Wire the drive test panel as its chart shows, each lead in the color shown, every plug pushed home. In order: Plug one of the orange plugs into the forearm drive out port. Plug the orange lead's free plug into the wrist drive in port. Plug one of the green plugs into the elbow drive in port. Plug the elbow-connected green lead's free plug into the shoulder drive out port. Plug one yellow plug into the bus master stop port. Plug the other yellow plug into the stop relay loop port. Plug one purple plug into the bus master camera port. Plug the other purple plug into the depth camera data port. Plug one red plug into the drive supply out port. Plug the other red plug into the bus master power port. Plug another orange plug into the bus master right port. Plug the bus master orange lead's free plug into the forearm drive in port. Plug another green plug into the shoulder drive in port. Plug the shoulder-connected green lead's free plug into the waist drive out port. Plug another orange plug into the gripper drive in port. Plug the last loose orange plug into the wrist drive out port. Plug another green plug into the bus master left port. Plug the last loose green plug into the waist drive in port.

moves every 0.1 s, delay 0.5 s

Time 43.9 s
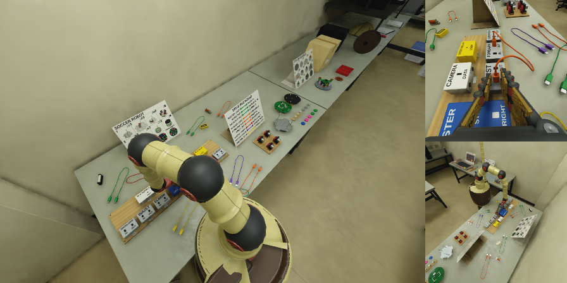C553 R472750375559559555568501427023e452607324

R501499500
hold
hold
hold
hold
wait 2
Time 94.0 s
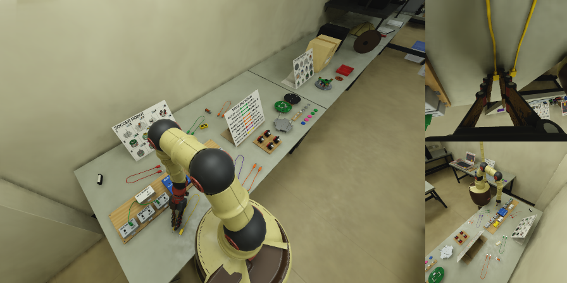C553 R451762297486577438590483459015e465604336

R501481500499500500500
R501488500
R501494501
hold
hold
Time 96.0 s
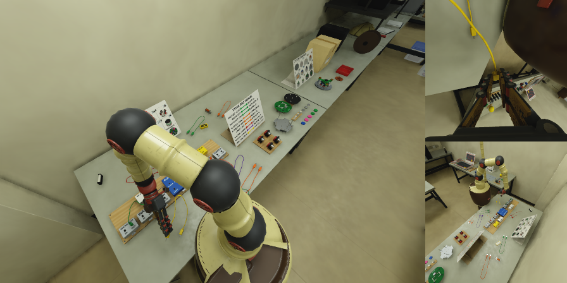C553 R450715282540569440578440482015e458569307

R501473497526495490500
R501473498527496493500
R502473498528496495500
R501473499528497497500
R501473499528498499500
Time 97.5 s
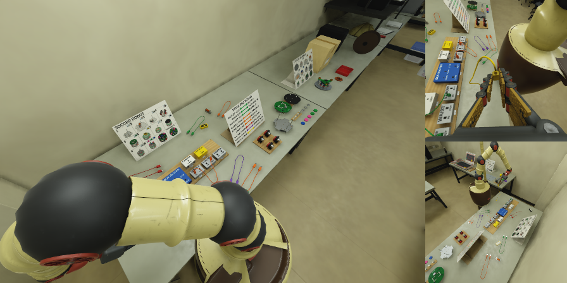C553 R449670279565561545563490423015e470547262

R501458499
R501469499
R501479500
R502489500
R502495500
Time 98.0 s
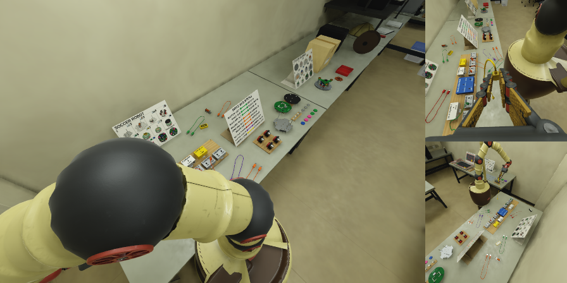C553 R449641279562560550563499423015e487536264

hold
hold
R502499500501500500500
hold
hold
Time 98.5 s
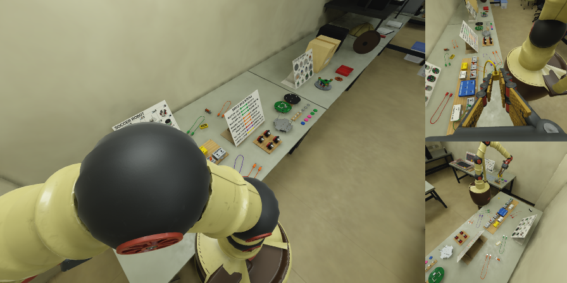C553 R449632279563559550563499422015e491534265

hold
hold
hold
hold
B500498500
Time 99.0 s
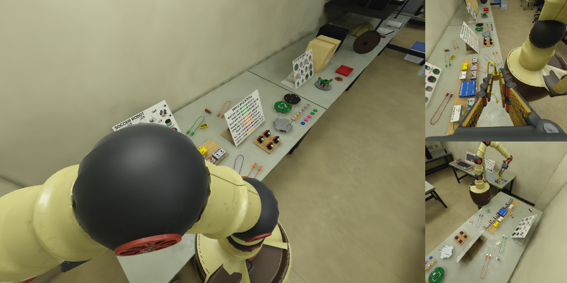C553 R449632279563558551563499422015e491534265

B501488502
B502475504
B502467504
B502471503
hold
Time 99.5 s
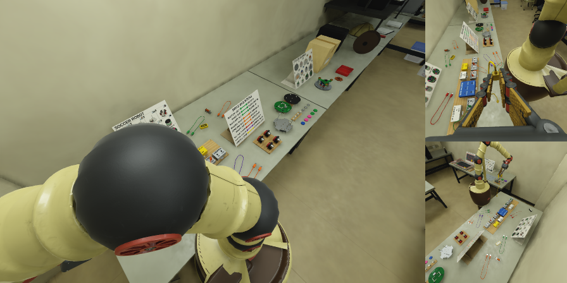C553 R449632280563558551563499422015e491534265

hold
hold
hold
hold
hold
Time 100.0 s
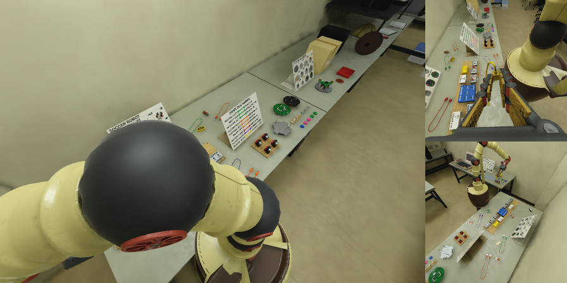C553 R448631279563559550563499422015e488534262

hold
hold
R499499498500500500500
hold
hold
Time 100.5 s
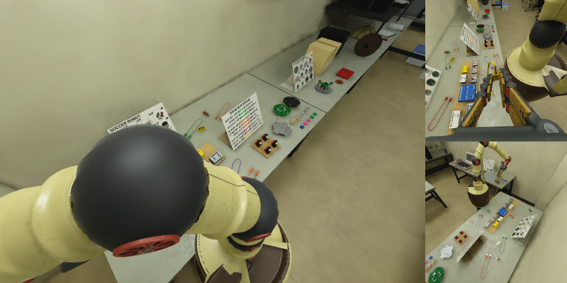C553 R449632280563558551563499422015e491534265

hold
hold
hold
hold
hold
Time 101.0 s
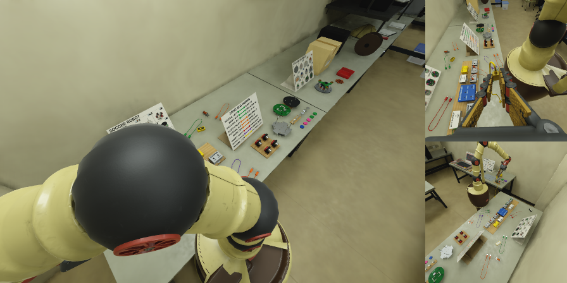C553 R449632279563558551563499422015e491534265

hold
hold
hold
hold
hold
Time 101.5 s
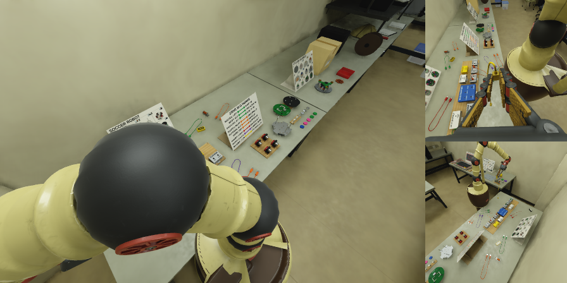C553 R448632279563559551563499422015e491534265

hold
hold
hold
hold
hold
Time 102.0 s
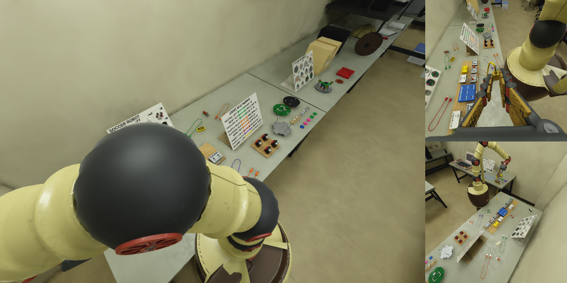C553 R449632279563559551563499422015e491534265

hold
hold
hold
hold
hold
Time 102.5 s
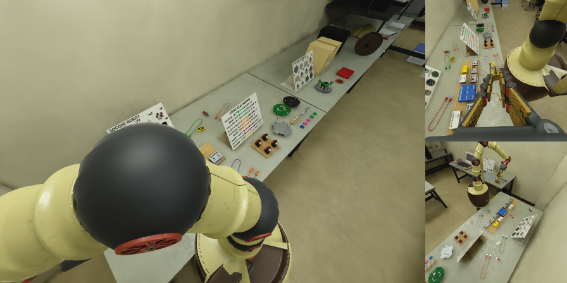C553 R449632279563559551563499422015e491534265

hold
hold
hold
hold
hold
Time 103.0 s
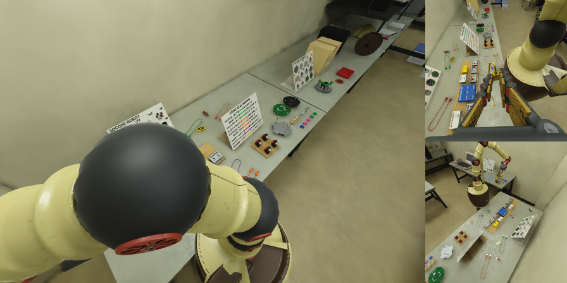C553 R449632279563559551563499422015e491534265

hold
hold
hold
hold
hold
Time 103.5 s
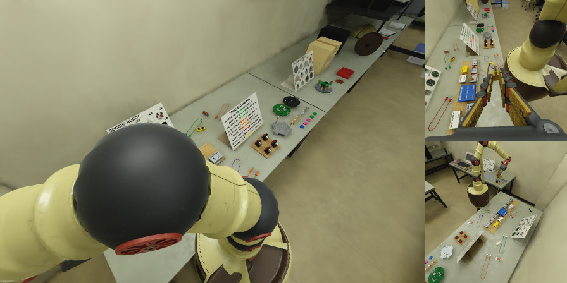C553 R449632279563559551563499422015e491534265

hold
hold
hold
hold
hold
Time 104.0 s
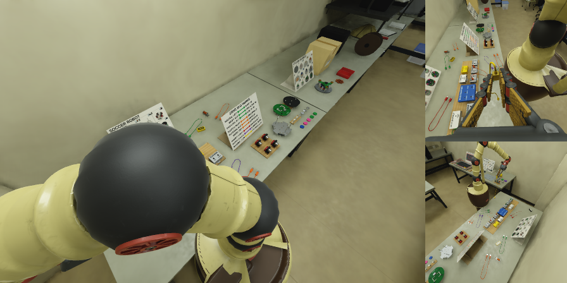C553 R449632279563559551563499422015e491534265

hold
hold
hold
hold
hold
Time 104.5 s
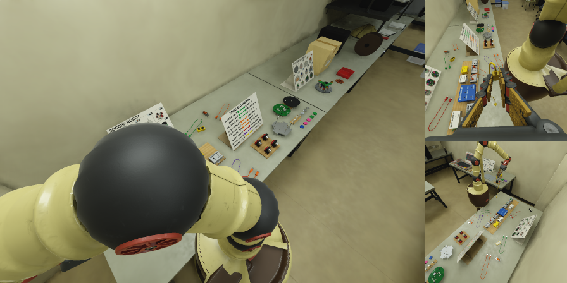C553 R449632279563559551563499422015e491534265

hold
hold
hold
hold
hold
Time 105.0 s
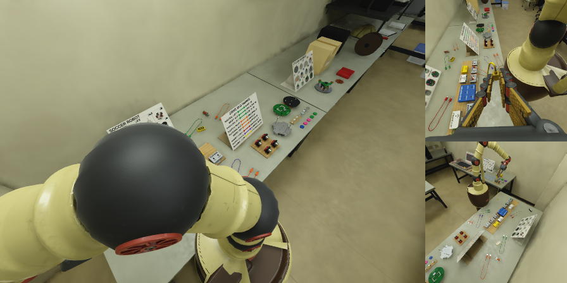C553 R449632279563559551563499422015e491534265

hold
hold
hold
hold
hold
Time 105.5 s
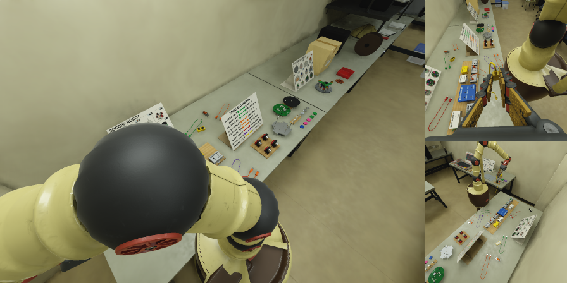C553 R449632279563559551563499422015e491534265

hold
hold
hold
hold
hold
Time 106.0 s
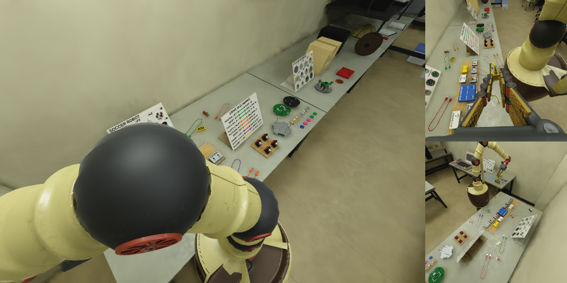C553 R449632279563559551563499422015e491534265

hold
hold
hold
hold
hold
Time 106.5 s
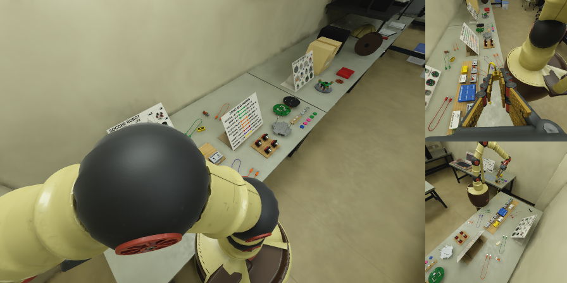C553 R449632279563559551563499422015e491534265

hold
hold
hold
hold
hold
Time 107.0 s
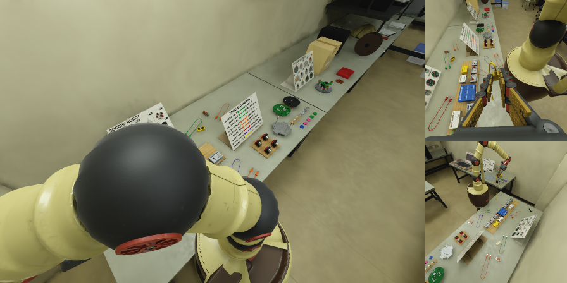C553 R449632279563559551563499422015e491534265

hold
hold
hold
hold
hold
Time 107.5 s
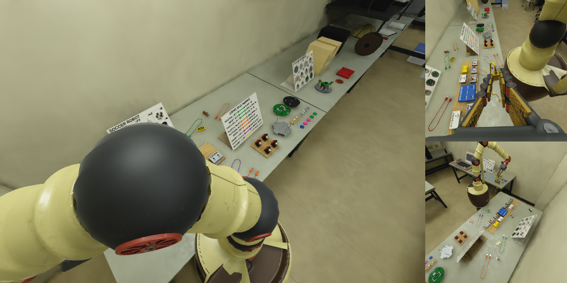C553 R449632279563559551563499422015e491534265

hold
hold
hold
hold
hold
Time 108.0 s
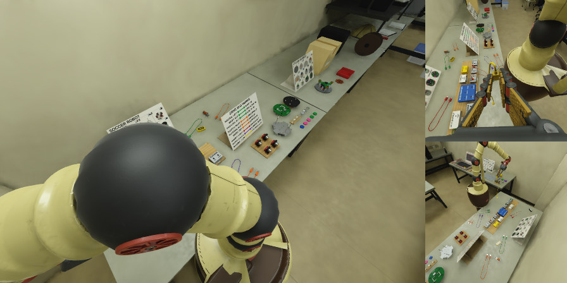C553 R449632279563559551563499422015e491534265

hold
hold
hold
hold
hold
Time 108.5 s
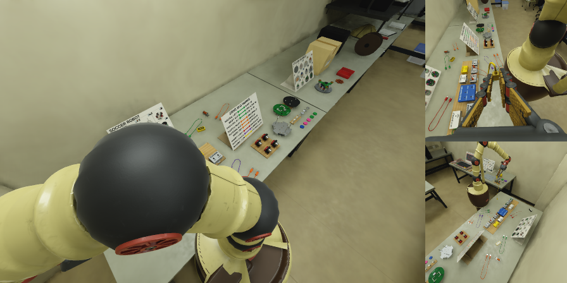C553 R449632279563559551563499422015e491534265

hold
hold
hold
hold
hold
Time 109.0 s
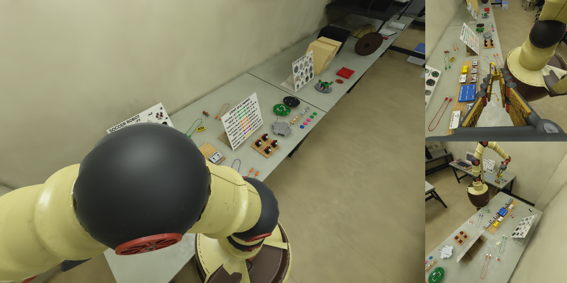C553 R449632279563559551563499422015e491534265

hold
hold
hold
hold
hold
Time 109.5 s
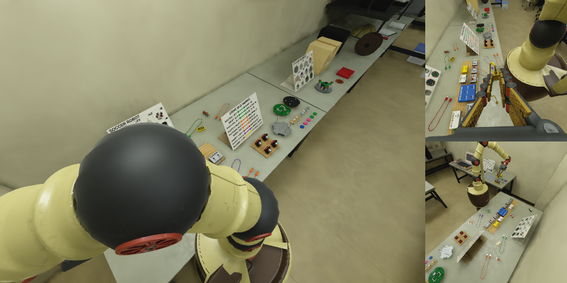C553 R449632279563559551563499422015e491534265

hold
hold
hold
hold
R502498504
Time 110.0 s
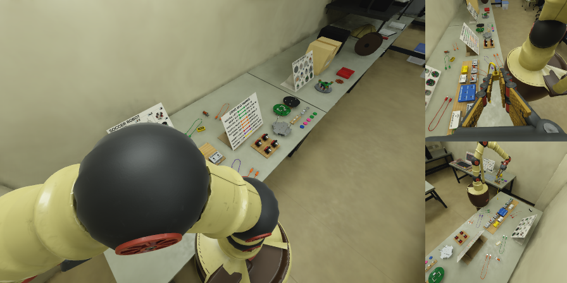C553 R449632279563559551563499422015e491534265

R501498510
R500499517
R500497522
R499486527
R499476532
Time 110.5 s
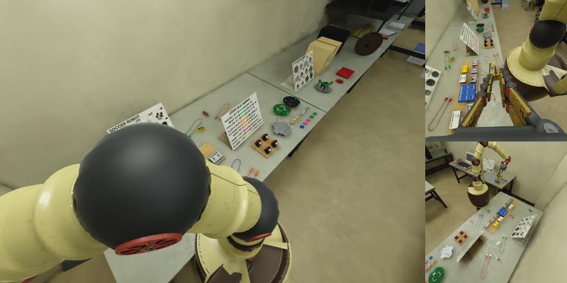C553 R449632280563559551563499422015e491534265

R498480538
R497491544
R496498550
R494499556
R494499562
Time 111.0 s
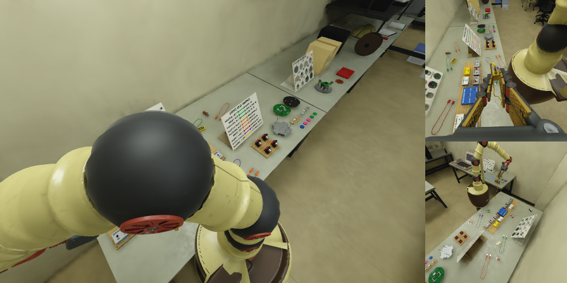C553 R447626294563559550563498422015e494533270

R495496566
R495481569
R495468569
R495473568
R495488568
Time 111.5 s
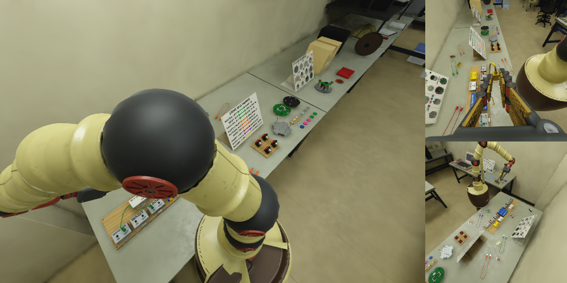C553 R444625319564559549562498422015e492533277

R494498569
R493502570
R494515569
R495530569
R495535569
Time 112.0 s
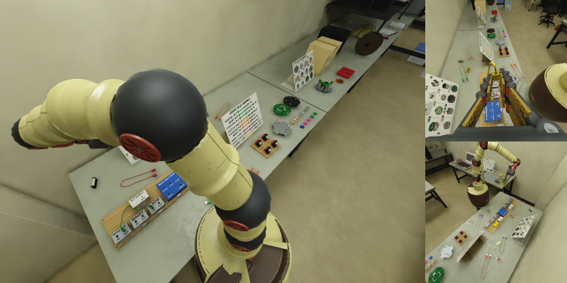C553 R440616355564560549562498422015e488535288

R494530568
R494518564
R496506559
R497499552
R497499546
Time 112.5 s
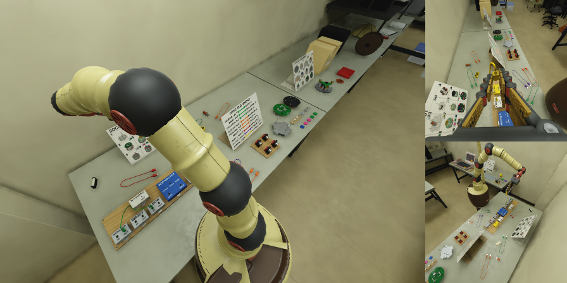C553 R436628394564559549562498421015e476545306

R497507540
R497518536
R497530530
R498538525
R499541518
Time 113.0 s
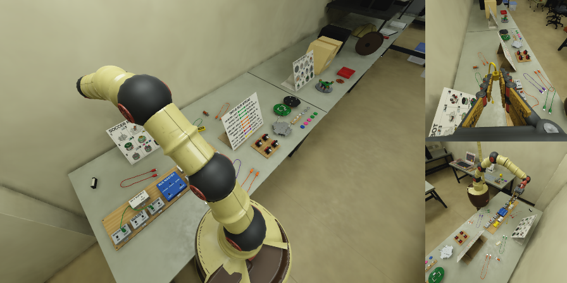C553 R434632419564559549562498422015e468558322

R500541510
R501541497
R502540482
R502538463
R501536449
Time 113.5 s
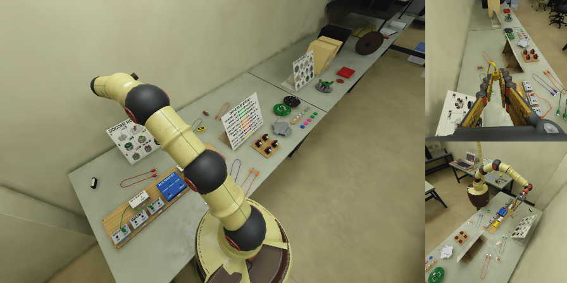C553 R432647434564559550562498422015e463572333

R502536442
R504538443
R506542447
R507544450
R508546451
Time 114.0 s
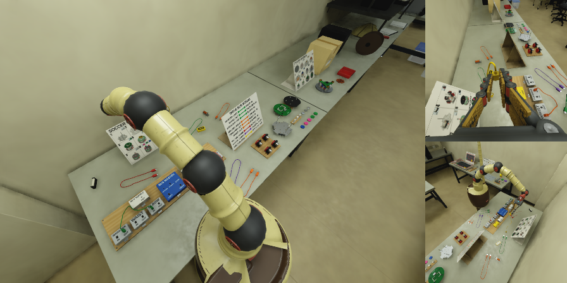C553 R432669422563558551563499423015e460574329

R509547452
R510549454
R510550456
R509552459
R508554462
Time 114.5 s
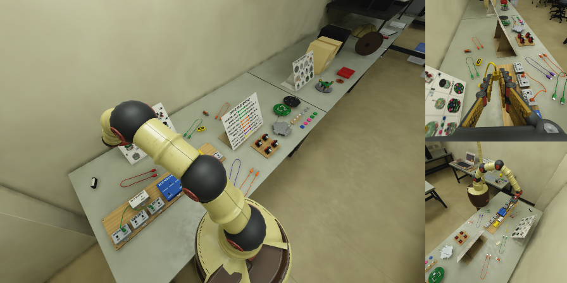C553 R435691395563558551563499423015e454575320

R507552468
R505546476
R504528486
R503509495
hold
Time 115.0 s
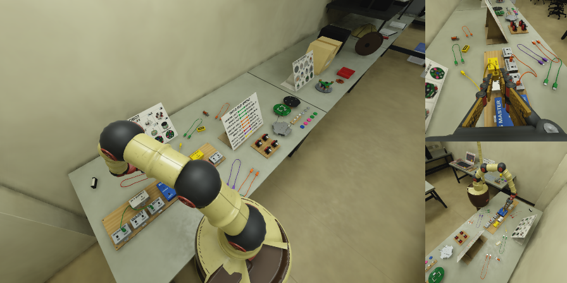C553 R439719373564558551563499422015e445588314

hold
hold
hold
R500499500
R500499501
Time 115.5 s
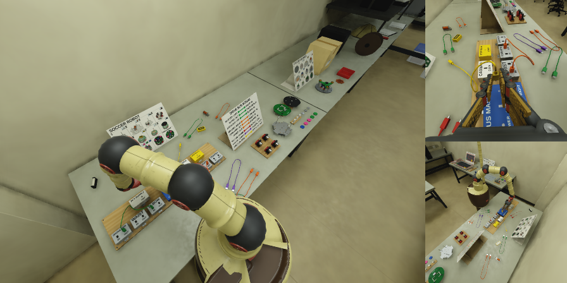C553 R440732366563559551563499422015e441597312

hold
hold
hold
R502512496
R502524493
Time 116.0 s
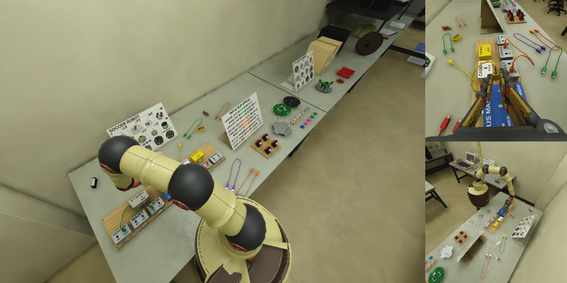C553 R440732366563559551563499422015e440597312

R503525493
R501515496
R501506498
hold
R502498500
hold
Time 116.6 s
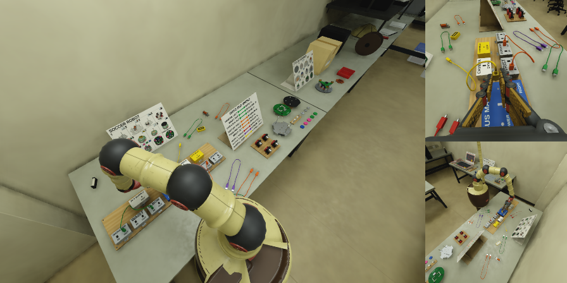C553 R440740365564558551563499422015e438604312

hold
hold
R501499499
R500501498
R500503498
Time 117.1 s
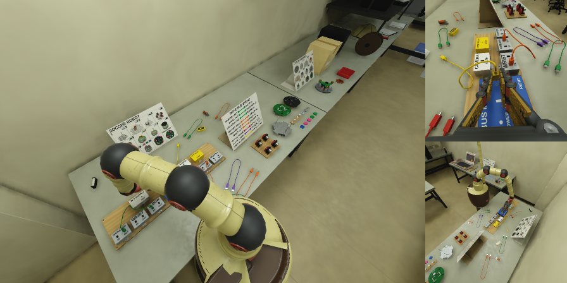C553 R440741364563559551563499422015e437605312

R499504498
R499504498
R500503498
R501503499
R502502500
R503502501
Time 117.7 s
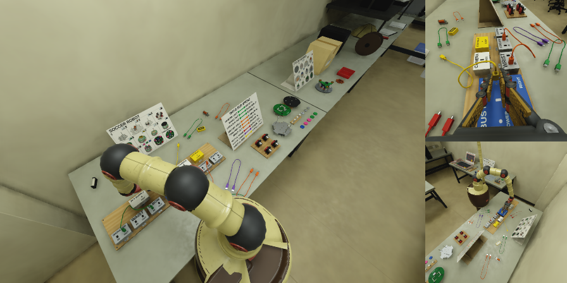C553 R440743363563559551563499422015e437607312

R503501502
R503501501
R502501500
R502502500
R501502500
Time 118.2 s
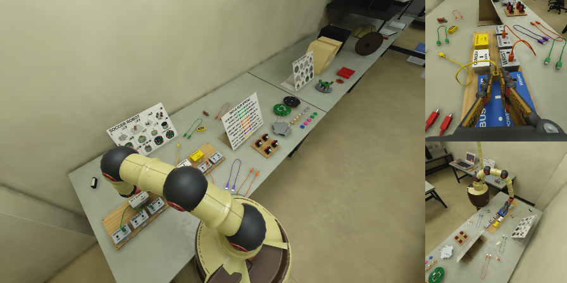C553 R439745363563559551563499422015e436609312

R501503500
R501504500
R501504500499500501500
R501504500499500502500
R501504500498500502500
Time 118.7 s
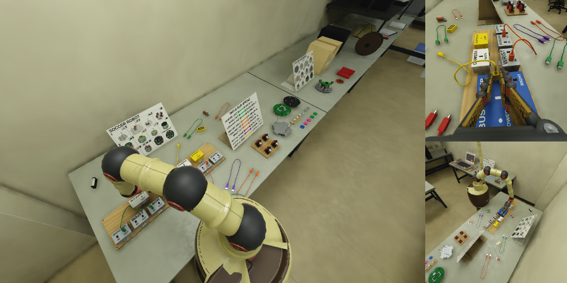C553 R440747363563559551563499422015e436610312

R502505500498500502500
R502507501498500503500
R502508501
hold
hold
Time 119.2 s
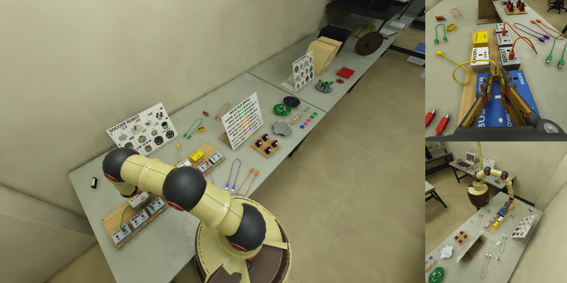C553 R439748363563559550563499422015e436612312

R502501500
R502499500499500502516
hold
R502499500
hold
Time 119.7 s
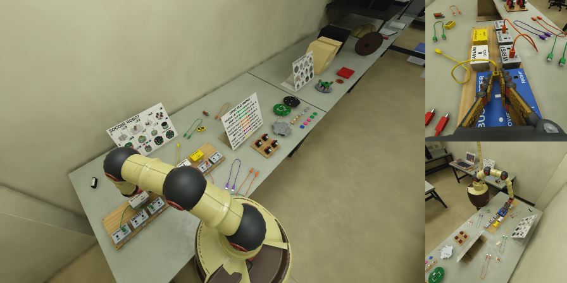C553 R439750364563560549563499422015e435612314

hold
hold
hold
hold
R500496499
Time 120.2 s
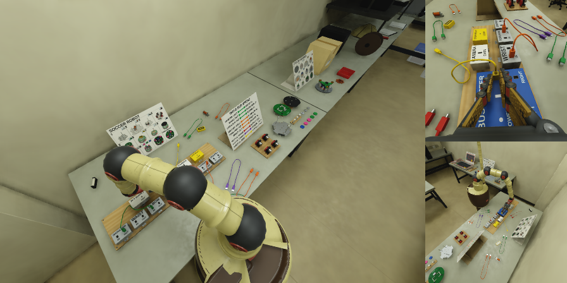C553 R440749364562561549563499422015e436611313

R495489495
R488480490
R482470487499502502500
R481461487498506505500
R483454493496511510500
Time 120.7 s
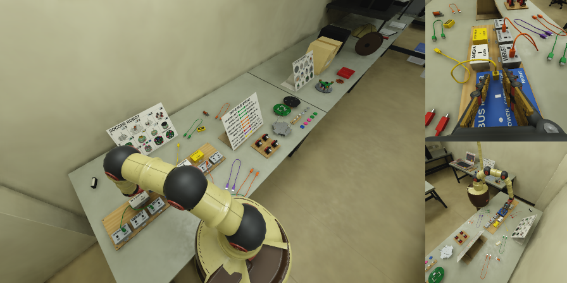C553 R440750363562562549563499422031e437610313

R489452501494516513500
R497455513493518515500
R502462523494519516500
R504471530495520517500
R505480533496520517500
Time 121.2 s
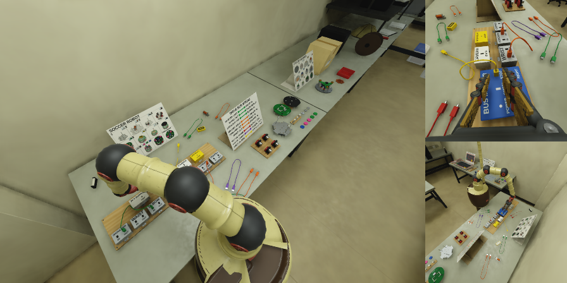C553 R432736358561566545559501419031e440596309

R506487535498521517500
R505490535499521517500
R506493534500520517500
R506495534500520517500
R506496533501521517500
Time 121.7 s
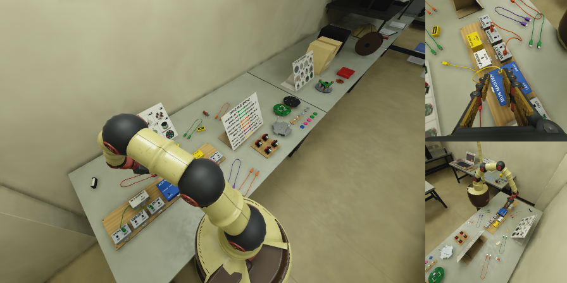C553 R430718367549585519529505404031e455577321

R505497533502521516500
R505498533504521516500
R505499533504521516500
R505499532505521516500
R505500532506521515500
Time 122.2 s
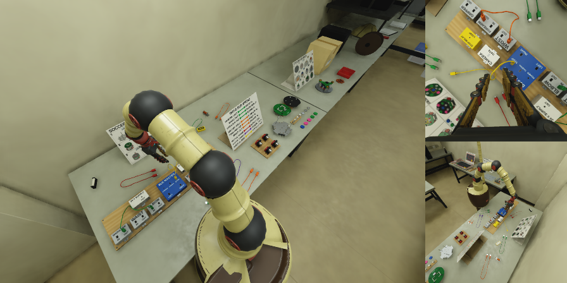C553 R432714385525597503489506401031e469571333

R505501531506522514500
R505503532507522514500
R504506532508522513500
R504509531508522513500
R504513530509522512500
